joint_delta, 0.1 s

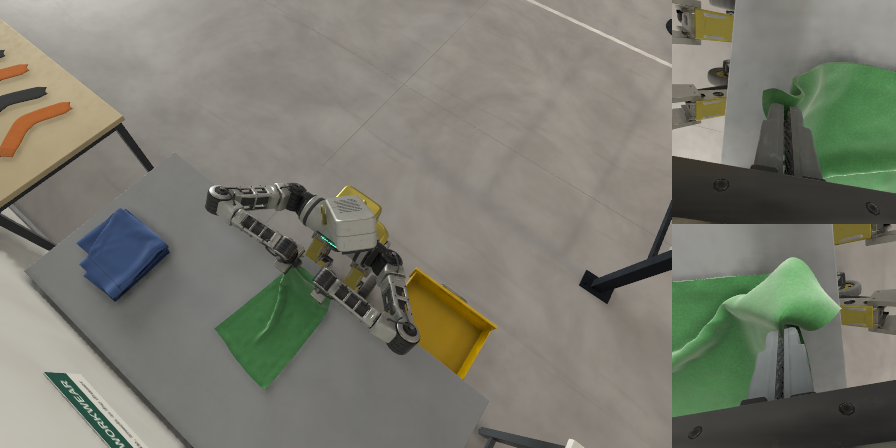R joints 123 29 -88 123 129 -89 5, 252 -59 941, -9 0 -100, -100 1 9, 3. L joints 121 38 -86 127 129 -94 0, 255 105 940, -9 1 -100, 100 -2 -9, 4. Torso joints 240. Base. Camera 532 267 2217, -37 -21 -91, -61 79 6

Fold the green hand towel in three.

R479499477531486535512497 L471503483528483525512496 B500500500
